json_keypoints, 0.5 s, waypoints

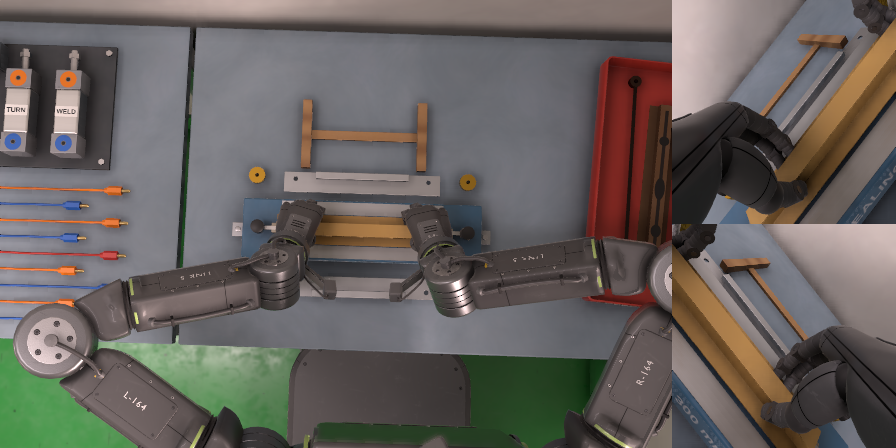R 421 -13 62, 0 0 -100, 97 26 0, 17, tips 13 24 105, 20 56 106, 6 52 105, -8 33 49, -17 33 44. L 422 159 61, 0 0 -100, -96 26 0, 18, tips 13 -22 104, 20 -54 105, 5 -51 105, -9 -35 47, -18 -35 43. Base. Camera 300 108 1240, 11 1 -99, 3 -100 0
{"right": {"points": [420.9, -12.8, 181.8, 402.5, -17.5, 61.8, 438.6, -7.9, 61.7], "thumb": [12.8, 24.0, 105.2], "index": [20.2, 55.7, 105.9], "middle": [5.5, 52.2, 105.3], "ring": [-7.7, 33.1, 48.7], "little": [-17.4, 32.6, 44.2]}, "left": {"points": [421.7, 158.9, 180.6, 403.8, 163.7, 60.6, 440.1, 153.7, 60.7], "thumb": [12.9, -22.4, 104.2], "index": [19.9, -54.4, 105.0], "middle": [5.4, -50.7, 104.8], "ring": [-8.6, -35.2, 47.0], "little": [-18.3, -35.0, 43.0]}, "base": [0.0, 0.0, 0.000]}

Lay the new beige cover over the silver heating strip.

{"right": {"points": [420.6, -12.3, 174.3, 402.7, -16.9, 54.3, 438.0, -7.4, 54.2], "thumb": [12.7, 22.9, 105.2], "index": [20.1, 56.7, 105.8], "middle": [5.6, 53.2, 105.3], "ring": [-7.7, 32.3, 48.5], "little": [-17.5, 31.8, 44.1]}, "left": {"points": [421.4, 158.4, 173.0, 403.8, 163.2, 53.0, 439.7, 153.3, 53.1], "thumb": [12.8, -21.2, 104.3], "index": [20.0, -55.5, 105.0], "middle": [5.5, -51.8, 104.8], "ring": [-8.6, -34.4, 47.0], "little": [-18.0, -35.1, 43.1]}, "base": [0.0, -0.1, 0.000]}
